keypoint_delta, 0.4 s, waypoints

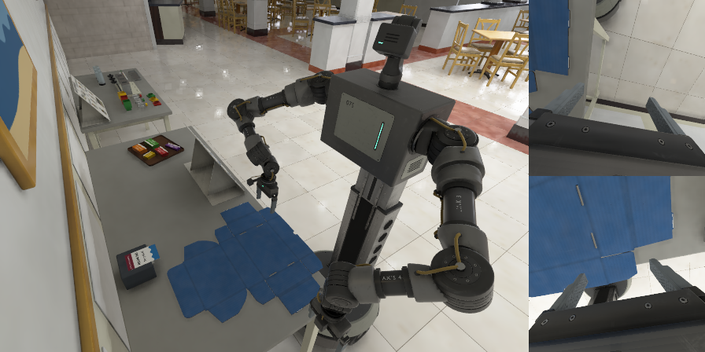R 28 906 952, -6 99 -10, -53 5 84, 110. L 205 882 374, 0 100 0, 54 0 -84, 110. Base. Camera 1764, 2 62 79, 100 -3 0

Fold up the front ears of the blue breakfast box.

R500514500 L500514500
